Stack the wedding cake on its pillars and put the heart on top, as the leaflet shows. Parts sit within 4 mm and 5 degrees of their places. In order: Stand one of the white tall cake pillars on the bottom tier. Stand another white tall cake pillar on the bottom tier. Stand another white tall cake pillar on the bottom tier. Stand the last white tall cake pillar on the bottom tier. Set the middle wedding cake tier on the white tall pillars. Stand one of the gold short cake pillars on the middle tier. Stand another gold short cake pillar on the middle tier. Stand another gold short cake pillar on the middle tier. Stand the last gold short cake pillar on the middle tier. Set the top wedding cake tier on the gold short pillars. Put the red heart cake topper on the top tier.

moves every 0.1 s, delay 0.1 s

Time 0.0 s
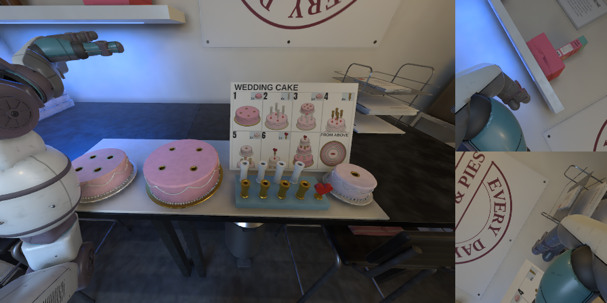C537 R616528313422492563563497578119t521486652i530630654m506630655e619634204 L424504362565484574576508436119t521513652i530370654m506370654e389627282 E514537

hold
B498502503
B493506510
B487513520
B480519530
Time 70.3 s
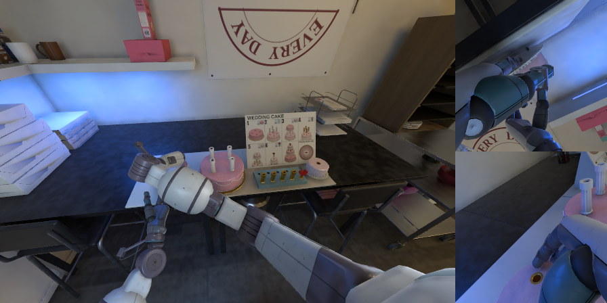C537 R429630400461571559586506550050t520510653i521606655m509555593e525628313 L427623350494416554498446416060t589392607i547318613m508304616e402651189 E482537

Rt499501500 L500498500i500504505m499505508
Li500504505m499504507
Li500504505
Lm500504505
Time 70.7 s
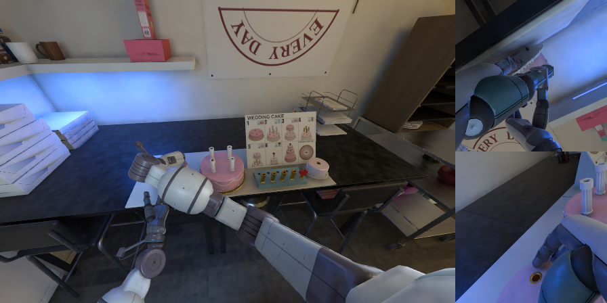C537 R429631400461571559586506550050t522510653i521606655m509555593e525628313 L426623350494416554498446416059t589392607i547320615m508305620e402651189 E482537

Li500502503m500503503
L502498503500499500500i500501502m500501502
L506494510496496501500m500500499e529513503
L509492516493494502500i500500501e547520506
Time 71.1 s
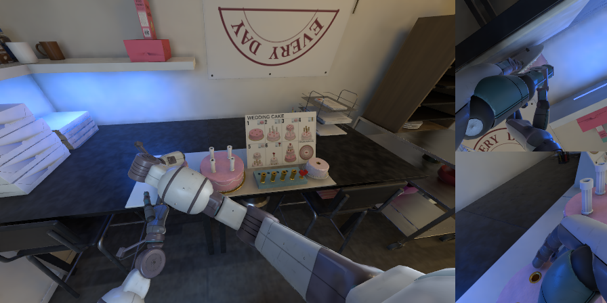C537 R429631400461571559586506550049t522511653i521606655m509555593e525628313 L427623350494417555498445417057t589392607i547321617m508308623e403652189 E482537

L510493518492494501500i500500501m500501500e546517510
L508493518492495500500i500501501e520508516
Rt497500499 L507493520492496500500e493499524
L506495523491495500500m500501502e484495531
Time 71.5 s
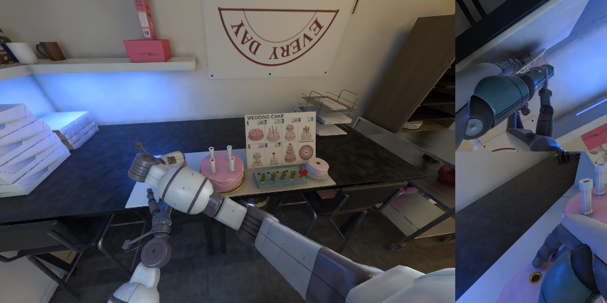C537 R428630400461571559586506550049t521510653i521606655m509555593e525628313 L430621358490426566506433426058t589392607i548319615m508307621e416657195 E482537

L506497526492494501500i499501502
L506498526495494501500
L505500524498494501500m500500501
L503500522500494501500i499502503m500498498
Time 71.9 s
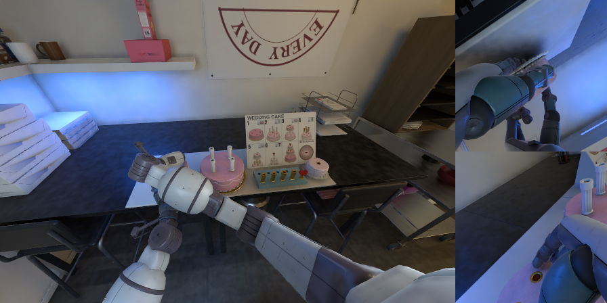C537 R429631400461571559586506550049t522511653i521606655m509555593e525628313 L432621368484433573513426434058t589392607i547319614m508308623e416657208 E482537

L501501519501495501500
L500500516502496500500i499502503
R500497500t497499500 L499499513503498500500
R500487501499499500500t497498501 L498499510
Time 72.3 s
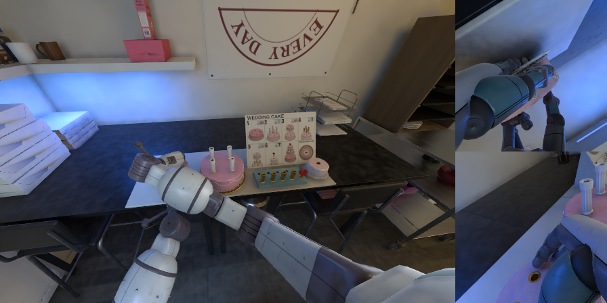C537 R429631400461571559586506550049t522511653i521606655m509555593e525628313 L433622375480433572517426435059t589392607i547319614m508306621e422658214 E482537

R501479496499496501500e505495507 L498498506502500501500
R503479484499492502500t500500501e516501504 L499498503
R506486475498489502500t501501500e522508499
R507491475498490502500t502501500e521510496 Li499502502
